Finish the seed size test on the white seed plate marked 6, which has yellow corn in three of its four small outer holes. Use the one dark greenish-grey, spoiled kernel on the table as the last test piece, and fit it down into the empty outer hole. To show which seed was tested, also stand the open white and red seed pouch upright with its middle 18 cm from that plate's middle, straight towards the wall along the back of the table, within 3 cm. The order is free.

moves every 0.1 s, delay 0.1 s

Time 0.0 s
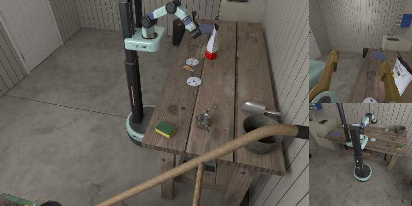C543 R556654621497507600596528501100e526619586

hold
R500495501499500501500
R501488502497499502500
R503482504494498503500
R504478507491497505500
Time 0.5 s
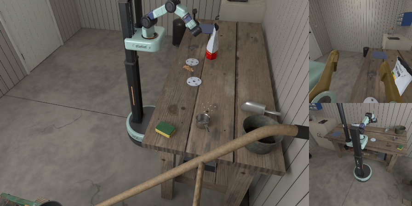C543 R557651622496510599595530501100e525617587

R506477508487497507500
R508478509485497507500
R509483509484498507500
R511488509483499507497
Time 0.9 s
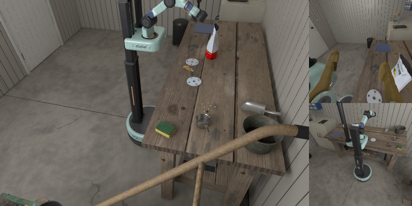C543 R560641625490529595592540498100e523612593

R513494508483500506500
R515499507482501504496
R517505507482502503500
R519511507482503502500
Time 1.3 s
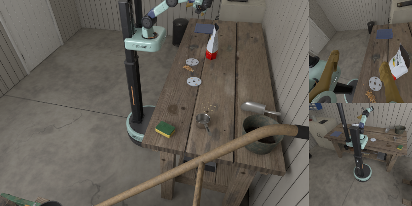C543 R565639628486552584588546486096e526612597

R521517508482504500500
R524521508482505498500
R527525509483507496500
R530530510484508494496
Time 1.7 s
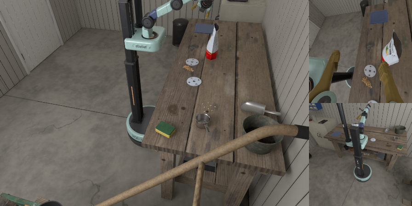C543 R575647631490573568586541469096e533618602

R532534513485509493500
R535536515486509491495
R536536518488510489500
R537535520490511487500
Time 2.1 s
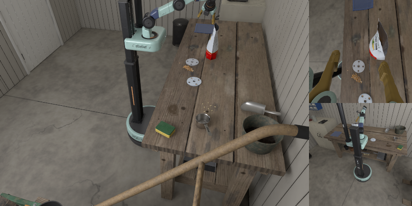C543 R589662637505586551584524452095e536622609

R533530521493510487500
R528524520496509487500
R522518516498507489500
R515511512499505492500
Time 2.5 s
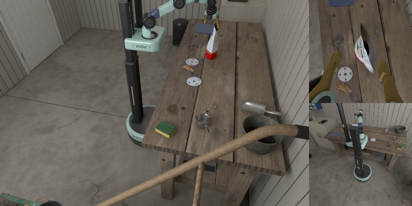C543 R602674645526588540579505439091e536622617

R508506507
R503502502500501498500
hold
hold
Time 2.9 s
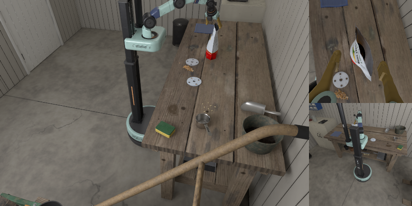C543 R605676648532587539577500436091e536622619

R500501500
R502506502
R504512505
R506518508
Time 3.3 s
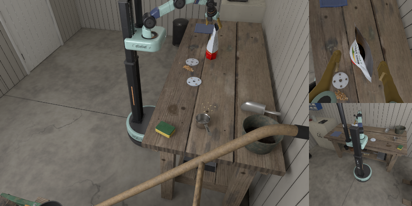C543 R606678648532587539577500436091e536623619

R507522510
R508523511
R508521510500500500460
R507517508500500500460
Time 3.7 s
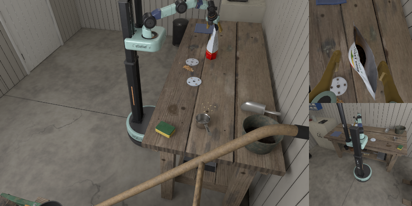C543 R609687652532587538577500436091e540631621

R504512506500500500460
R502507503
hold
R500500499500500500466
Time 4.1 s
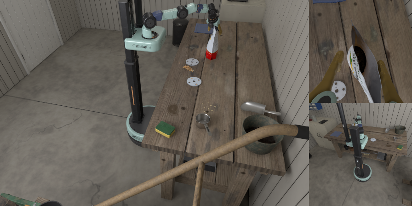C543 R611692654531587538577500436067e542641623

R500499499500500500460
R500499500500500500490
R500499500500500500490
R500499500500500499492
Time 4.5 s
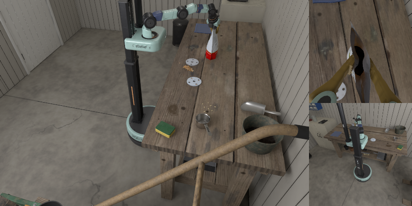C543 R611692654531587538577500436016e542642623

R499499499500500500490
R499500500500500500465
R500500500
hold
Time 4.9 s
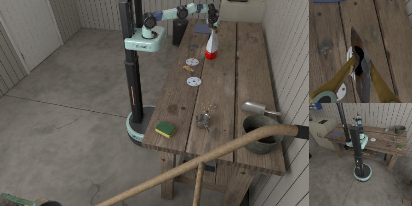C543 R611692654531587538577500436010e542641623

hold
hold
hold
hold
